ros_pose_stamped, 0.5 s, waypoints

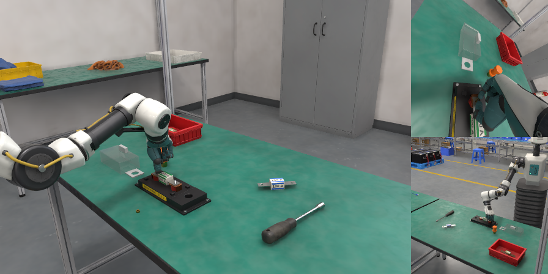R 603 -301 44, -3 -12 -99, 73 68 -10, 0, tips 17 36 106, 19 56 108, 6 43 70, -10 41 62, -21 39 57. Base. Camera -121 -950 513, 78 51 -35, 53 -84 -4
pose: {position: {x: 0.6033, y: -0.3009, z: 0.0443}, orientation: {x: 0.397, y: 0.916, z: -0.062, w: 0.011}}
gripper: {position: 0.0000}
thumb: {thumb_x: 0.0172, thumb_y: 0.0357, thumb_z: 0.1063}
index: {index_x: 0.0192, index_y: 0.0563, index_z: 0.1079}
middle: {middle_x: 0.0063, middle_y: 0.0433, middle_z: 0.0697}
ring: {ring_x: -0.0099, ring_y: 0.0410, ring_z: 0.0623}
little: {little_x: -0.0214, little_y: 0.0394, little_z: 0.0566}
base: {forward: 0.0000, left: 0.0000, turn_left: 0.000}

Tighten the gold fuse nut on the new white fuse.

pose: {position: {x: 0.5989, y: -0.3019, z: 0.0437}, orientation: {x: 0.781, y: 0.622, z: -0.052, w: 0.035}}
thumb: {thumb_x: 0.0184, thumb_y: 0.0439, thumb_z: 0.1022}
index: {index_x: 0.0203, index_y: 0.0491, index_z: 0.1040}
middle: {middle_x: 0.0063, middle_y: 0.0436, middle_z: 0.0663}
ring: {ring_x: -0.0099, ring_y: 0.0421, ring_z: 0.0585}
little: {little_x: -0.0217, little_y: 0.0404, little_z: 0.0538}
base: {forward: 0.0001, left: 0.0000, turn_left: 0.000}
